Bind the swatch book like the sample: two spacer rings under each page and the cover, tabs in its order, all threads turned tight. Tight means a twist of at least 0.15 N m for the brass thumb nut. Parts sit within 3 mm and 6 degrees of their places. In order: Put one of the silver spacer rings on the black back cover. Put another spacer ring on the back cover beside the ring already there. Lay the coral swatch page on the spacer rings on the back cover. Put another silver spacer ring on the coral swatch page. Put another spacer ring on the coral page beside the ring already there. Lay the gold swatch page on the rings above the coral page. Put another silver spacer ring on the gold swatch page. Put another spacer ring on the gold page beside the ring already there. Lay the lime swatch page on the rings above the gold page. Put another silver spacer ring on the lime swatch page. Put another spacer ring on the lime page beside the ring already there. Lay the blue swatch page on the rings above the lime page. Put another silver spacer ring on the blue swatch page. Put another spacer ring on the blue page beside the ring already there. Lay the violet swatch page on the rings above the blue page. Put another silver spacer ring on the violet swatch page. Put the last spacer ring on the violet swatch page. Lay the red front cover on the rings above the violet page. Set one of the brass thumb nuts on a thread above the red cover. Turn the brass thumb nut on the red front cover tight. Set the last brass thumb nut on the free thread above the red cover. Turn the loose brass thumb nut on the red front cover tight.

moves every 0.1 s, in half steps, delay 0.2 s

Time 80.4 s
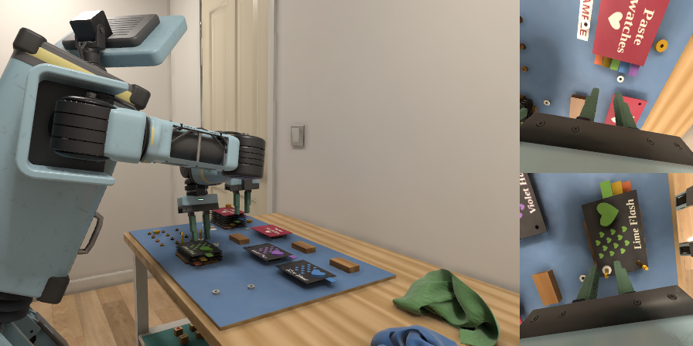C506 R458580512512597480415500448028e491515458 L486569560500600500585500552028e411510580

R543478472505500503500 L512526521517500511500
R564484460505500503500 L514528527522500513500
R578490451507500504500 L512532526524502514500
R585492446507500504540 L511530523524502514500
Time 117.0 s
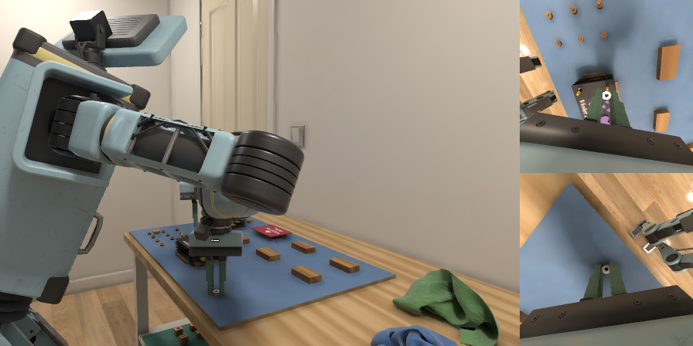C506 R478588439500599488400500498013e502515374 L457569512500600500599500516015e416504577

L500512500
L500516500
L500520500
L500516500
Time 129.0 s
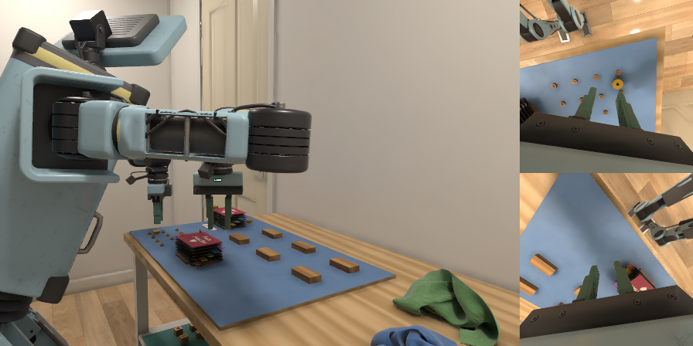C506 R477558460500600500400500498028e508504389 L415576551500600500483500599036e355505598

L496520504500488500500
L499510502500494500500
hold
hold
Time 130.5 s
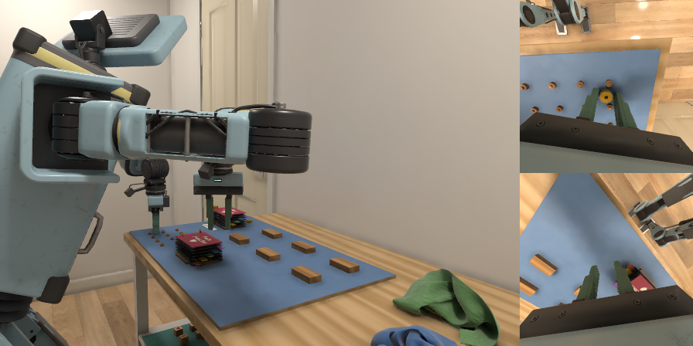C506 R477558460500600500400500498028e508504389 L413585553500600500473500596028e353509597

hold
hold
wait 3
L505488494500492500500
L515476487500484500500
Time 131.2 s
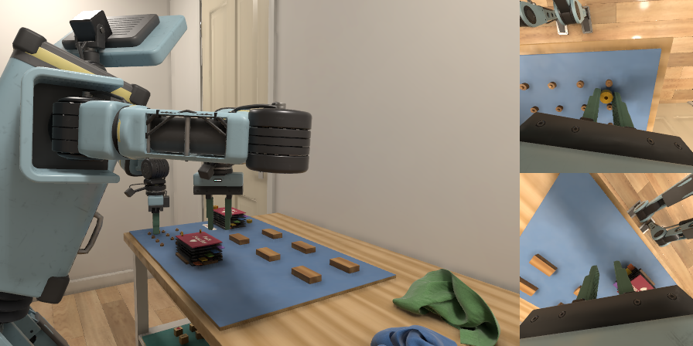C506 R477558460500600500400500498028e508504389 L414585553500600499473500596022e353509597

L534472472502478501500
L549472460502470501500e575498501
L558474451500466500500e589496495
L562478446498466499500e592500490
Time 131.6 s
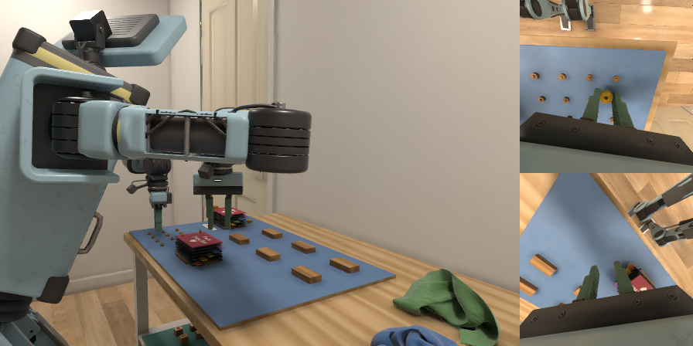C506 R477558460500600500400500498028e508504389 L418580549500600500460500592022e363508598

L563480444500466500500e595504484
L565480445501464498500e594504477
L565478445501464498500e588500472
L565478445500464500500e585500468
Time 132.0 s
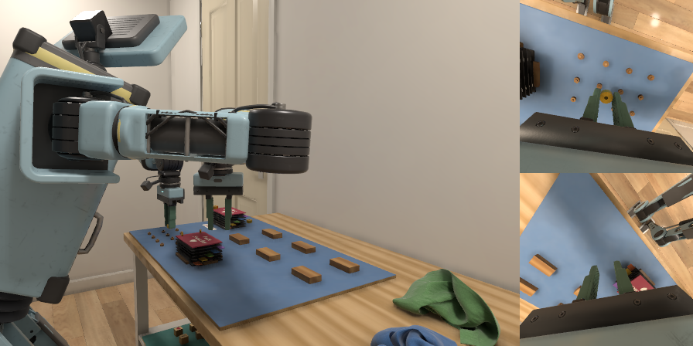C506 R477558460500600499400500498028e508504389 L432575537500600500437500578022e384509594

L564480447498464499500e581498462
L562480446499466497500
L559480449501466498500
L554484453500468500500
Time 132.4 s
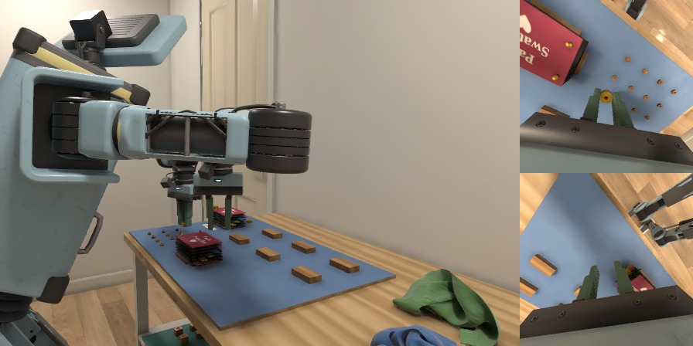C506 R477558460500600499400500498028e508504389 L446570525500600500418500558022e402508586

L542486465500474500500
L529490477500482500500
L515496487500490500500
L507498495
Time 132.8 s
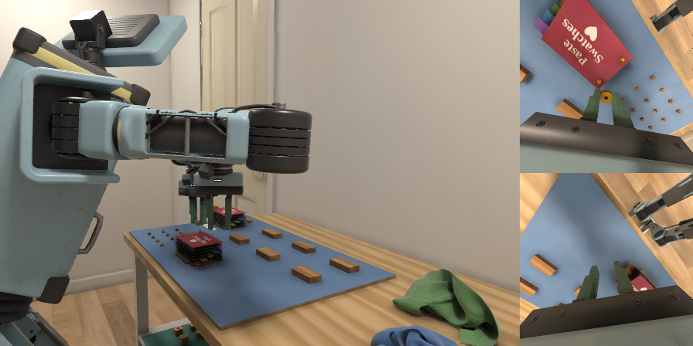C506 R477558460500600500400500498028e508504389 L456567517500600500409500540022e411508580

L504498497499498497500
hold
L500500500500500500500
hold
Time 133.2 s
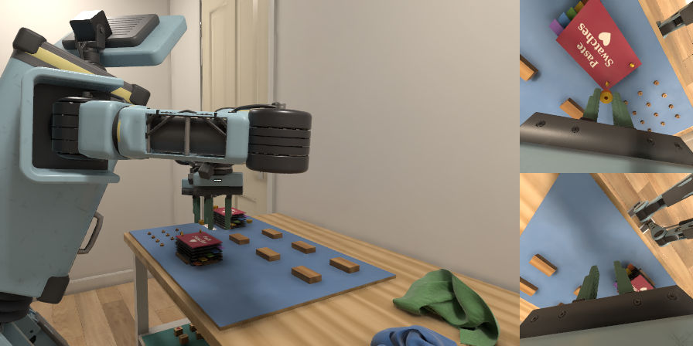C506 R477558460500600500400500498028e508504389 L458566515500600500407500536022e413508578

hold
L498502499
L496504494
L495504491
L496504489
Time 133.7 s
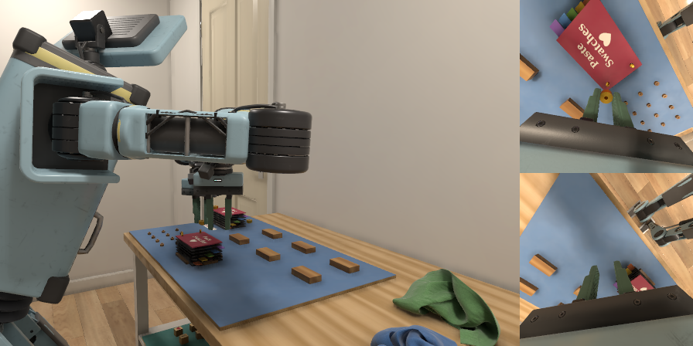C506 R477558460500600500400500498028e508504389 L458567514500600500407500536022e414509578

L497506492
L497508492
L498510495
L499510497
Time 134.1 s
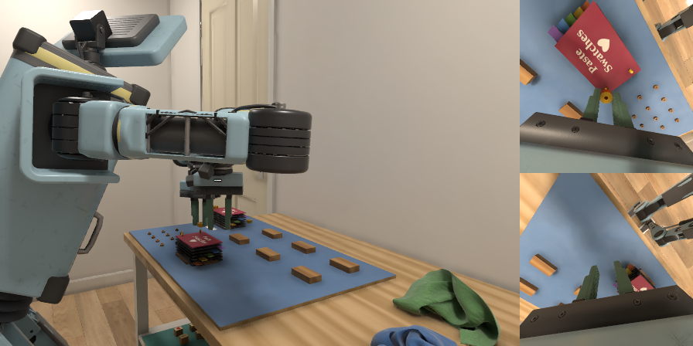C506 R477558460500600500400500498028e508504389 L457568512500600500407500536022e414509577

L498510499
L498512499
L500512500
L500510500
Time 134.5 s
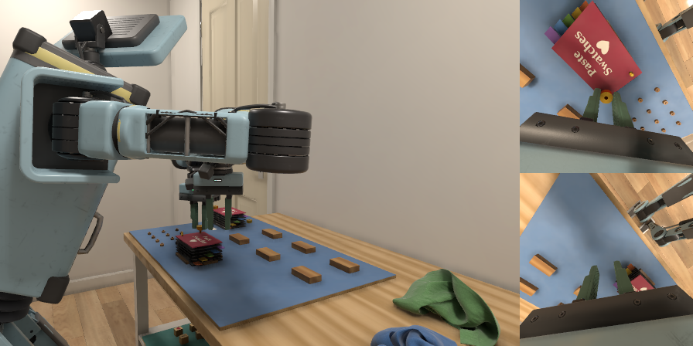C506 R477558460500600500400500498028e508504389 L457570512500600500407500536022e414511577

L500510500e501498498
hold
L500510500
L502500501
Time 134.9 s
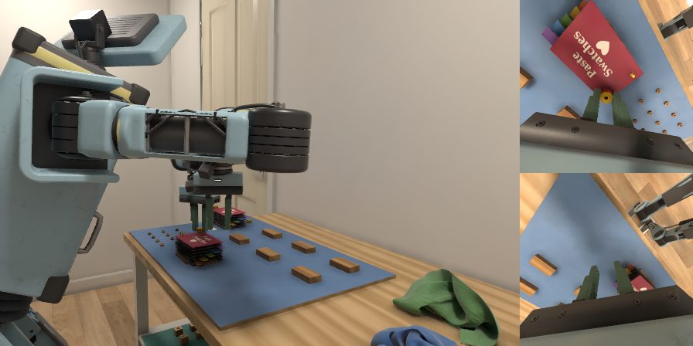C506 R477558460500600500400500498028e508503389 L457571512500600500407500536022e415511577

L500500500
hold
hold
hold
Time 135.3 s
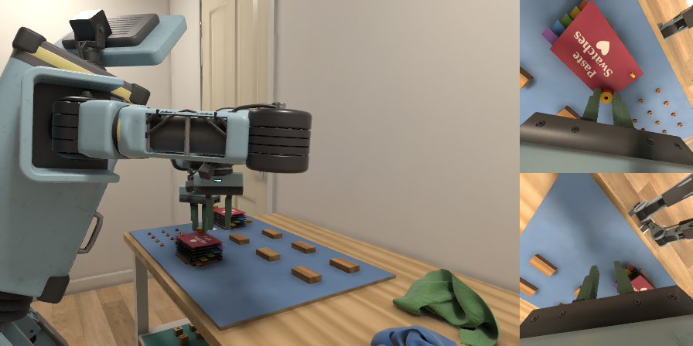C506 R477558460500600500400500498028e508503389 L457571512500600500407500536022e415511577

hold
L500500500500504500500
L500500500500528500500
L500500500500556500500
L500500500500582500500
L500500500500600500500e502486501
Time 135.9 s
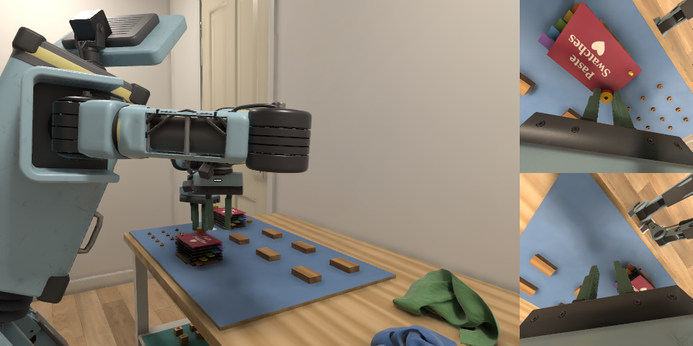C506 R477558460500600500400500498028e508503389 L457571512500600500413500549022e415511577

L500500500500608500500
L500500500500610500500
L500500500500610500500e503486499
L500500500500610500500
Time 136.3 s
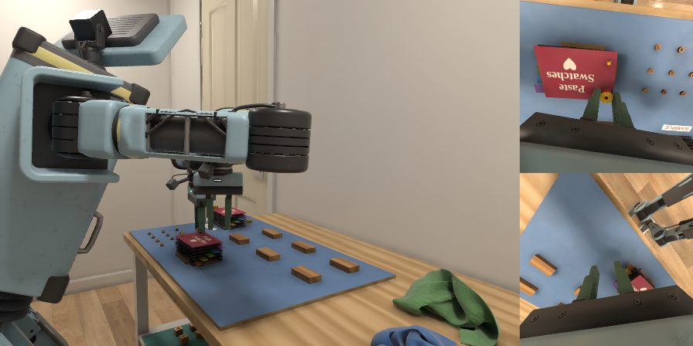C506 R477558460500600500400500498028e508503389 L457571512501600500480500598022e415508577

L500500500500610500500
L500500500500612500500
L500500500500612500500e504486497
L500500500502610501500
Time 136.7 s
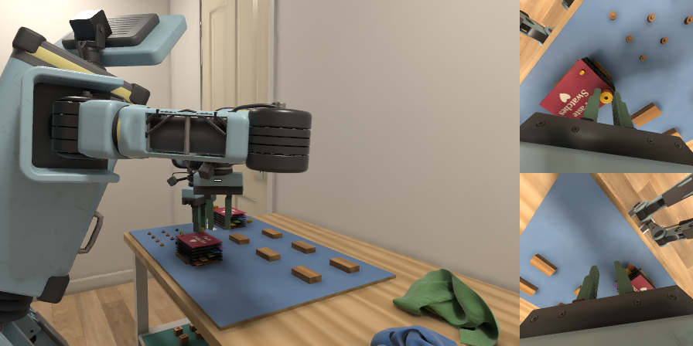C506 R477558460500600500400500498028e508503389 L457571512501600500559500581022e415506577

L500500500502610501500
L500500500500610500500
L500500500500612500500e504486497
L500500500500610500500
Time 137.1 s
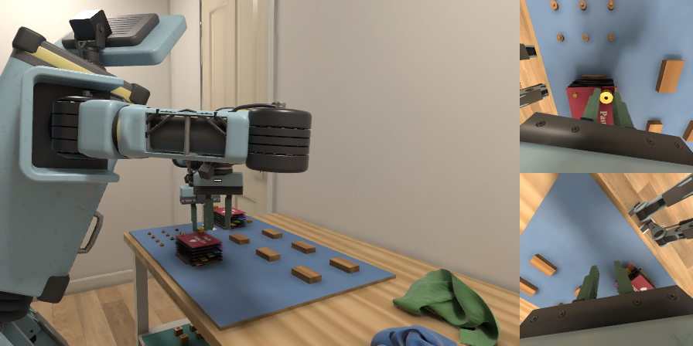C506 R477558460500600500400500498028e508503389 L457571512500600500598500520022e416504576

L501500498500610500500
L498500499500610500500
L498500499500612500500
L498500499500612500500e504488496
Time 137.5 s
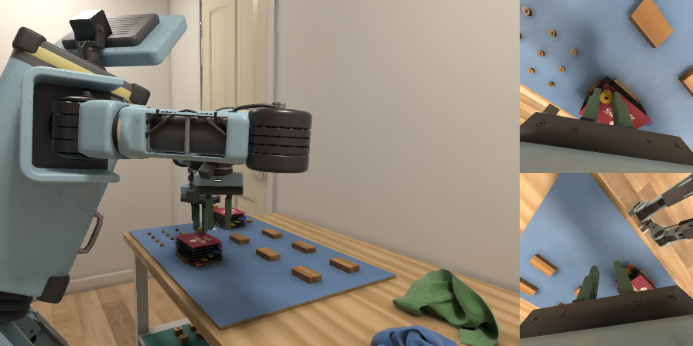C506 R477558460500600500400500498028e508503389 L457571512500600500581500442022e416502576

L498500499500610500500
L498500499500610500500
L498500499502608501500
L500500500502608501500e501492498
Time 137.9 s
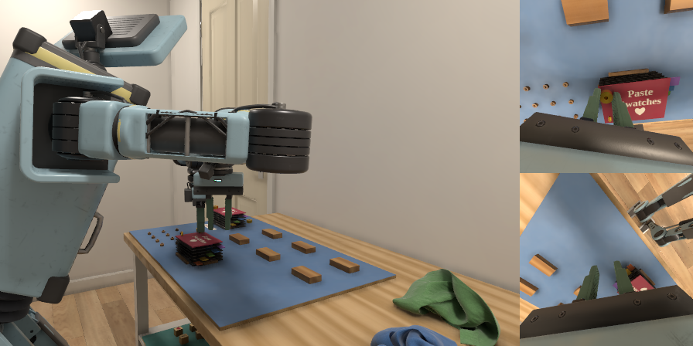C506 R477558460500600500400500498028e508504389 L457571512501600500501500400022e417500576

L500500500499592502500
L500500500500570500500
L500500500500540500500
hold
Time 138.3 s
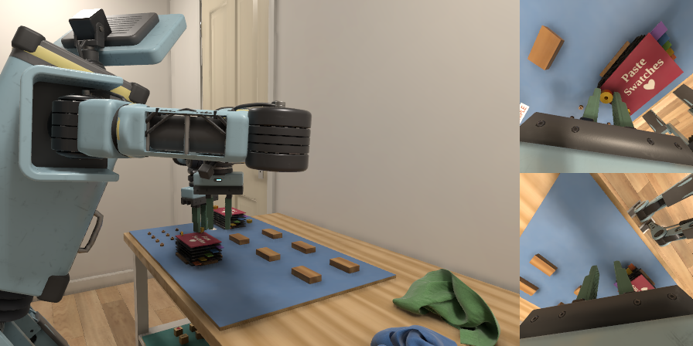C506 R477558460500600500400500498028e508503389 L457571512500600500437500422022e417499576

hold
hold
L500500500500500500510
L500500500500500500508
hold
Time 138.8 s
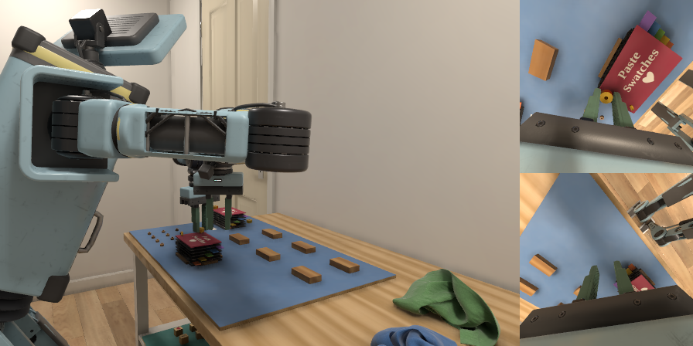C506 R477558460500600500400500498028e508503389 L457571512500600500432500426022e417499576

hold
L500500500500476500500
L500500500500432500500e499498502
L499500502500400500500
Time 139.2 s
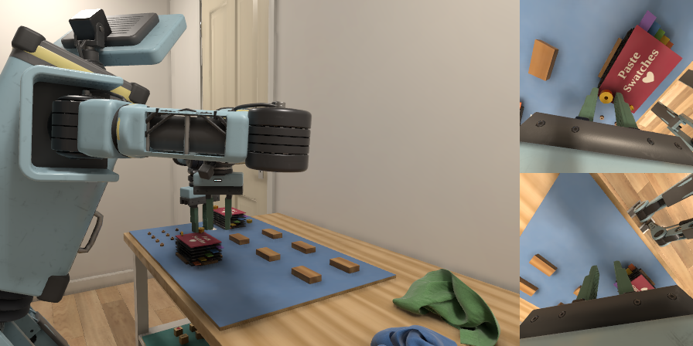C506 R477558460500600500400500498028e508503389 L457571512500600500432500426030e417499576

L499500502500392500500
L500500500500390500500e500504500
L500500500500390500500
L500500500500390500500
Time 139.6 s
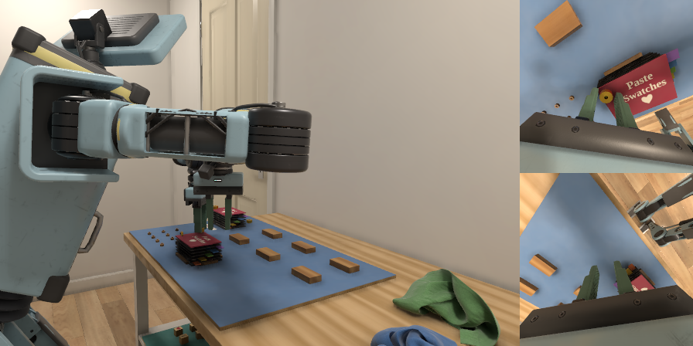C506 R477558460500600500400500498028e508503389 L457571512500600500501500400030e416500576

L500500500500390500500e500506500
L500500500500390500500
L500500500500390500500
L499500502500388500500e496506503
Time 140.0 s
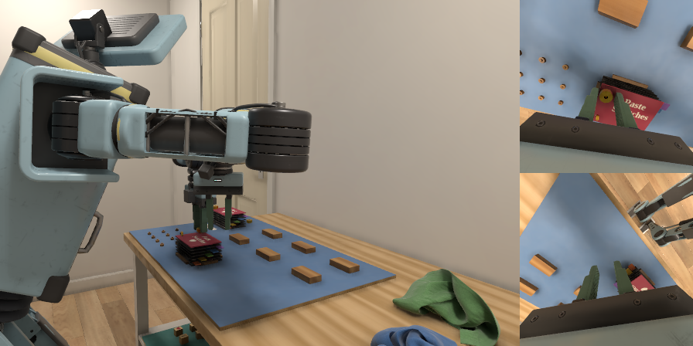C506 R477558460500600500400500498028e508503389 L457571512500600500574500433030e416502576

L499500502500390500500
L500500500500390500500
L499500497500388500500e500506500
L498500499500390500500
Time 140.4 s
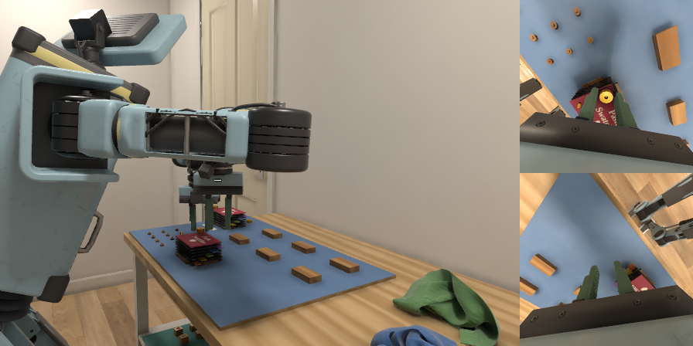C506 R477558460500600500400500498028e508503389 L457571512501600500600499500030e416503576

L498500499500390500500
L500502500500388500500e499510502
L500500500500390500500
L500500500500390500500
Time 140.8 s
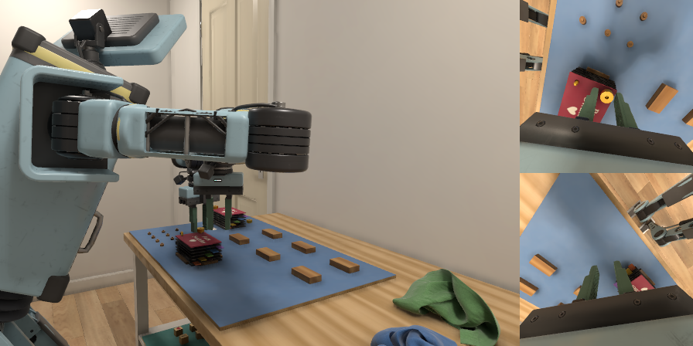C506 R477558460500600500400500498028e508503389 L457571512500600500559500581030e415506577

L500500500500390500500e498508499
L501500498500388500500
L501500498500390500500
L498502499500390500500e497510501
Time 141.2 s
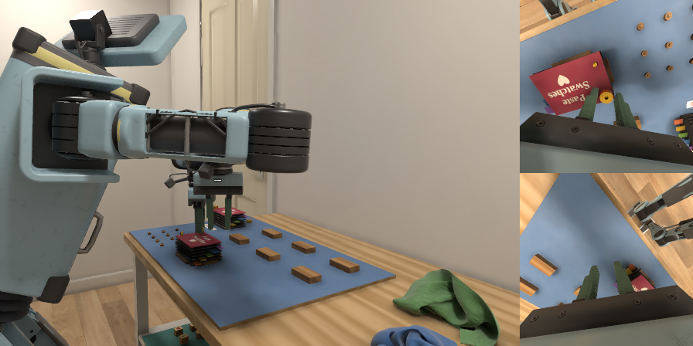C506 R477558460500600500400500498028e508503389 L457571512500600500480500598030e415508576

L500500500500390500500
L501498498501390498500
L500500500501392498500e497512501
L500500500500416500500
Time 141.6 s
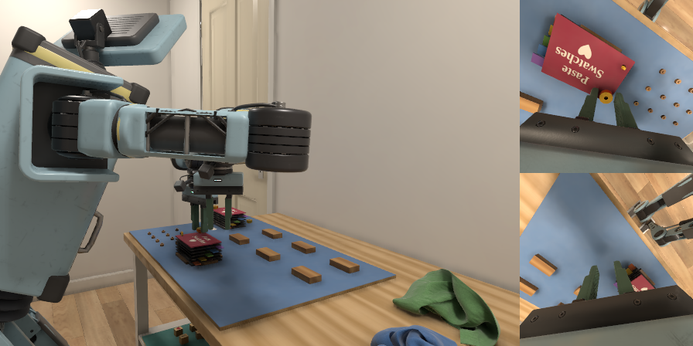C506 R477558460500600500400500498028e508503389 L457571512500600500414500551030e415511576

L500500500498460499500
L500500500500490500500
L500500500
L501500498500500500500
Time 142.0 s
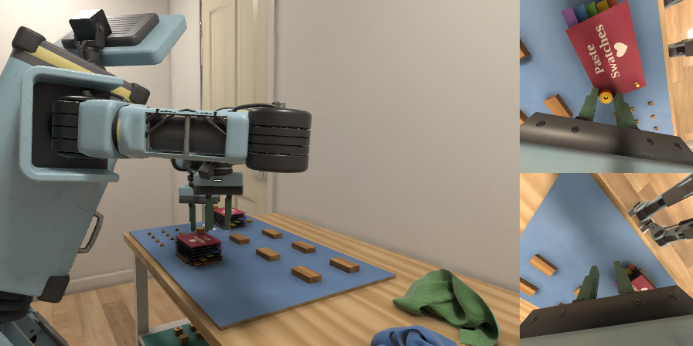C506 R477558460500600500400500498028e508503389 L457571512500600500400500504030e414512576

L500500500
L500500500500500500470
hold
hold
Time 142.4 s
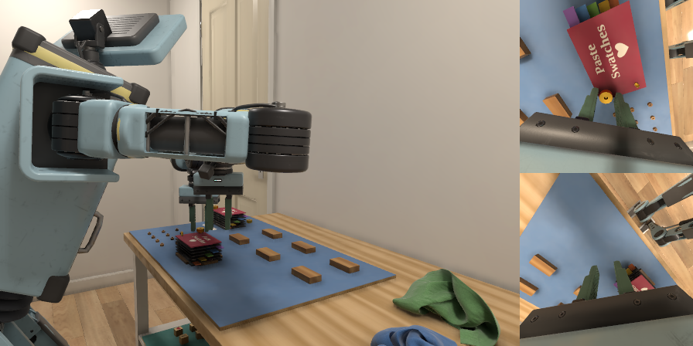C506 R477558460500600500400500498028e508503389 L457571512500600500400500504023e414512576

hold
L500500500500526500500
L500500500500570500500
L500500500500598500500e501486503
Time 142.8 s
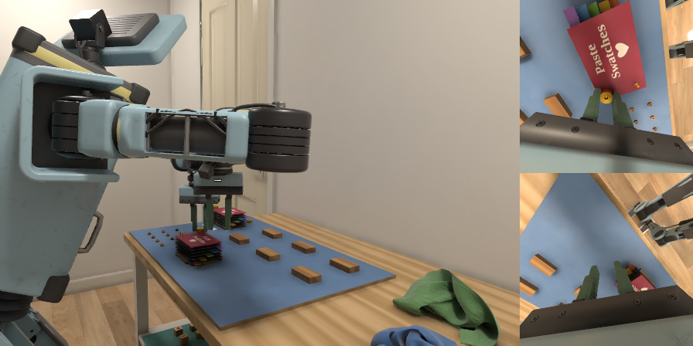C506 R477558460500600500400500498028e508503389 L457571512500600500401500512022e415512576

L500500500500608500500
L500500500500610500500
L500500500500612500500e502484501
L500500500500612500500
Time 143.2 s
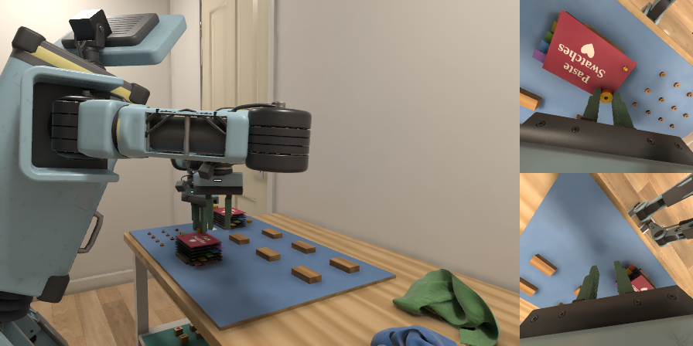C506 R477558460500600500400500498028e508503389 L457571512500600500430500571022e415510577

L500500500500610500500
L500500500499608502500
L500500500500610500500e503484499
L500500500500610500500
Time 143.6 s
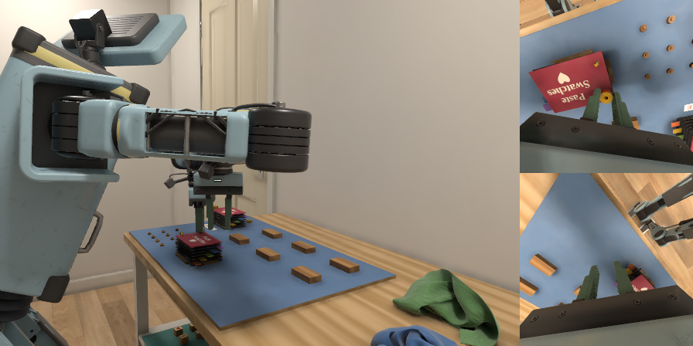C506 R477558460500600500400500498028e508503389 L457571512501600500506500600022e415507577

L500500500500612500500
L501500498500610500500
L501500498500612500500e504488497
L499500497500610500500
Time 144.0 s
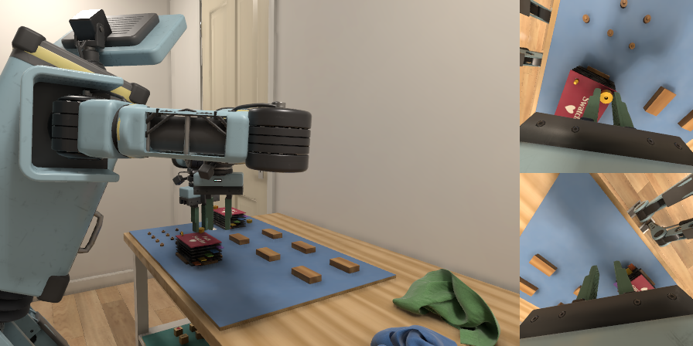C506 R477558460500600500400500498028e508503389 L457571512500600500584500555021e415505577

L499500497500608500500
L499500497500610500500
L499500497500610500500e504488497
L499500497500610500500
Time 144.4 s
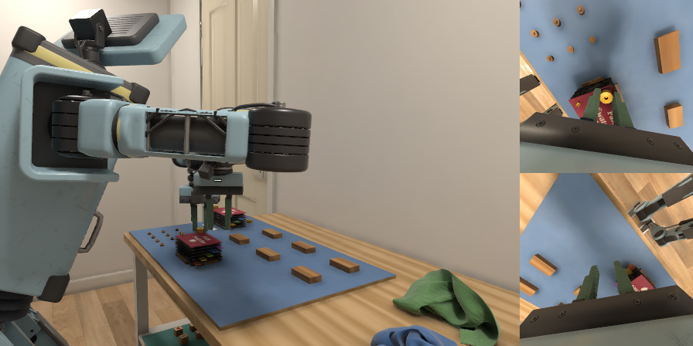C506 R477558460500600500400500498028e508503389 L457571512501600500597499474021e416503576

L499500497500610500500
L499500497499610502500
L498500499499610502500e504490497
L498500499500610500500
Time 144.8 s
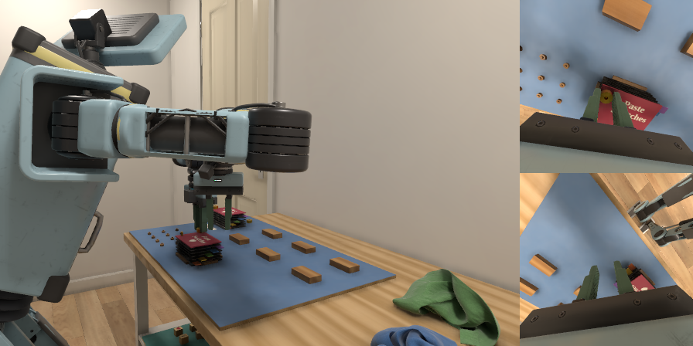C506 R477558460500600500400500498028e508503389 L457571512501600500555500416021e416501576

L498500499500612500500
L498500499500610500500
L498500499500610500500e501492498
L500500500500584500500
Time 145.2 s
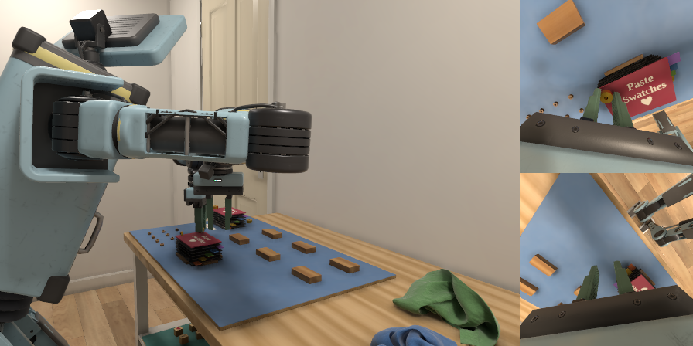C506 R477558460500600500400500498028e508503389 L457571512500600500465500406021e417500576

L500500500500540500500
L500500500500510500500
hold
hold
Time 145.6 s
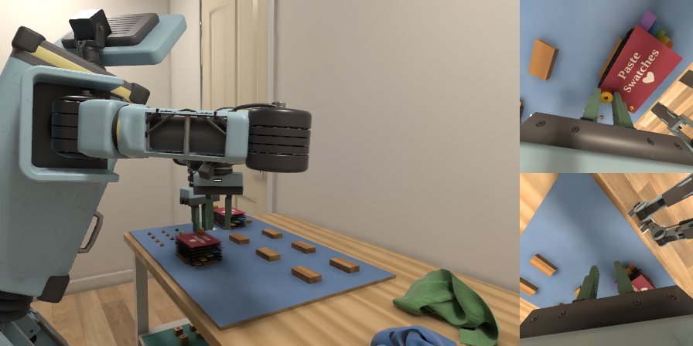C506 R477558460500600500400500498028e508503389 L457572512500600500432500426021e417499575

L500500500500500500510
L500500500500500500509
hold
hold
L500500500500476500500
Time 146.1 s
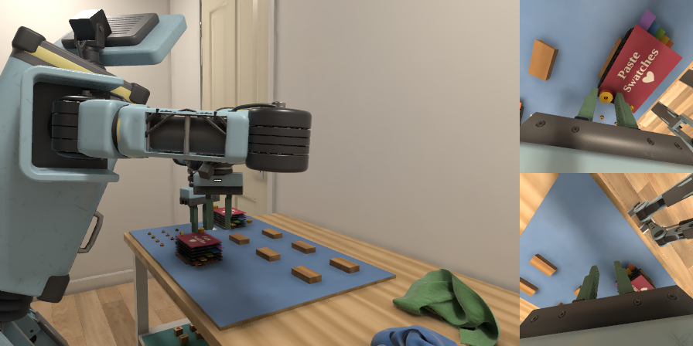C506 R477558460500600500400500498028e508503389 L457572512500600500432500426030e417499575

L499500502500432500500
L499500502500400500500e499502502
L500500500500392500500
L500500500500390500500
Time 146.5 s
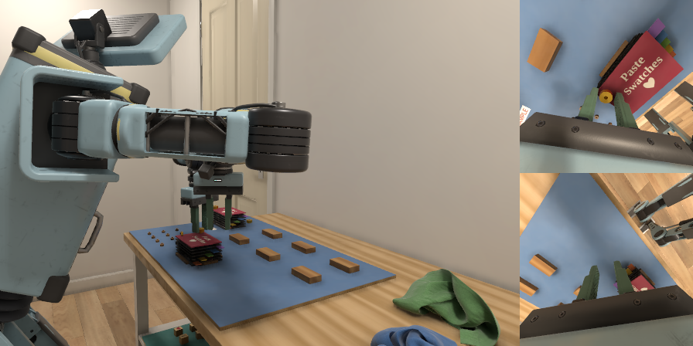C506 R477558460500600500400500498028e508503389 L457571512500600500452500413030e417499576

L500500500500390500500e496506503
L499500502500390500500
L500500500500390500500e499504502
L500502500500388500500
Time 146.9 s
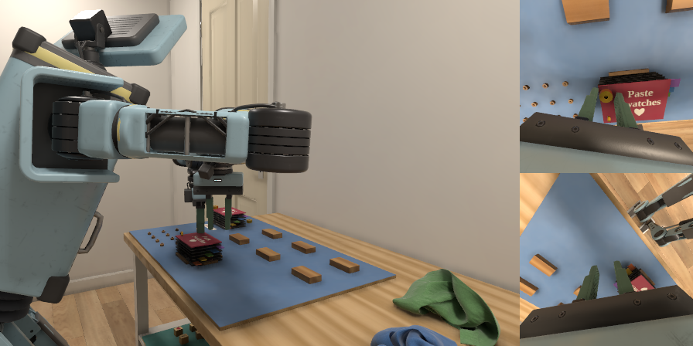C506 R477557460500600500400500498028e508503389 L457571512500600500541500409030e416501576

L500500500500388500500
L499498502500390500500e497504501
L499500502500390500500
L500500500500390500500
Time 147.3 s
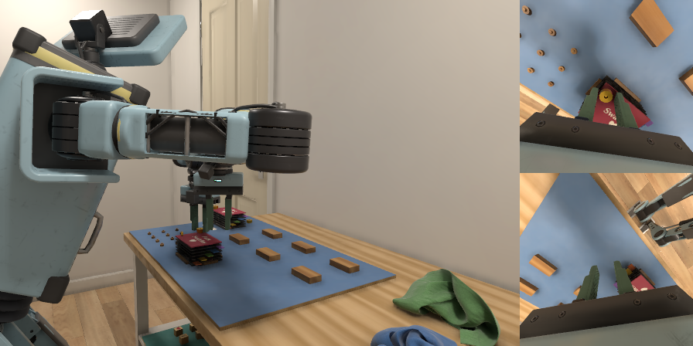C506 R477558460500600500400500498028e508503389 L457572512500600500595500470030e416503576

L498502499500390500500e500508500
L498500499500390500500
L500500500500390500500
L500500500500390500500e501506498
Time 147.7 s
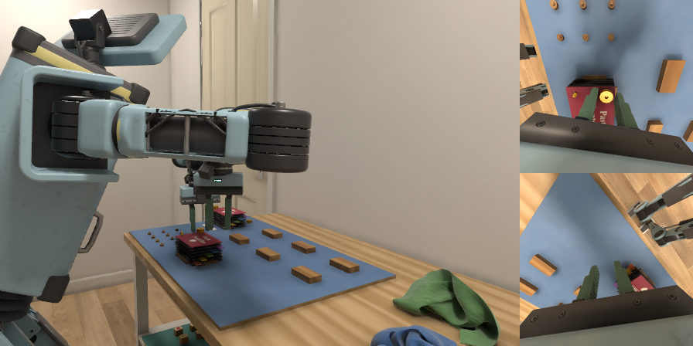C506 R477558460500600500400500498028e508503389 L457571512500600500587500550030e416504577

L501500498500388500500
L501500498500392500500
L500500500500390500500
L500500500500390500500e497508501
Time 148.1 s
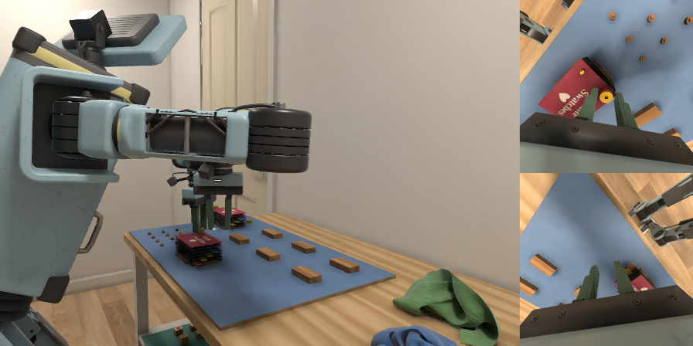C506 R477558460500600500400500498028e508503389 L457571512500600500521500598030e415507577

L498500499500390500500
L499502497500392500500
L500502500500388500500e498512499
L502500501501390498500
